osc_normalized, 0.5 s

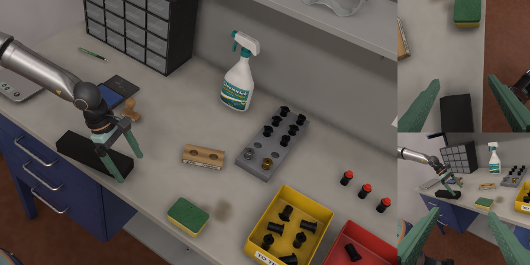R 406 -108 278, 4 96 -28, 94 -13 -31, 80. L 368 377 83, 40 -23 -89, -59 -80 -6, 80. Camera 342 -280 917, 20 66 -72, 98 -18 11

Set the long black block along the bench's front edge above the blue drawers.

[0.000, 0.000, 0.000, 0.000, 0.000, 0.000, -1.00, -0.513, 0.485, -0.011, -0.027, 0.084, 0.028, -1.00]
